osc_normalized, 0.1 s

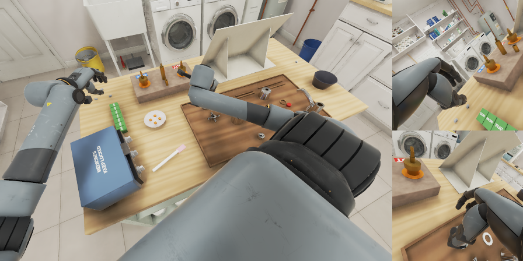R 507 -431 60, 20 6 -98, 27 -96 0, 29, tips 17 15 112, 27 78 116, 6 44 74, -13 40 65. L 745 -80 148, 33 -33 -89, -62 63 -47, 32, tips 17 -23 124, 26 -71 125, 6 -71 124, -15 -71 121. Base. Head -40 57. Camera 104 -46 589, 42 -36 -83, -65 -76 0

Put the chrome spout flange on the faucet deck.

[-0.072, 0.010, -0.044, 0.021, -0.014, -0.055, 0.53, 0.003, 0.039, -0.010, -0.001, -0.034, -0.008, 0.000, 0.001, -0.014, 0.001, 0.002, -0.014, 0.000, 0.000, 0.000, 0.000, 0.000, 0.000, 0.34, 0.000, 0.000, 0.000, 0.000, 0.000, 0.000, 0.000, 0.000, 0.000, 0.000, 0.000, 0.000, 0.000, 0.000, 0.000, 0.000, 0.000]
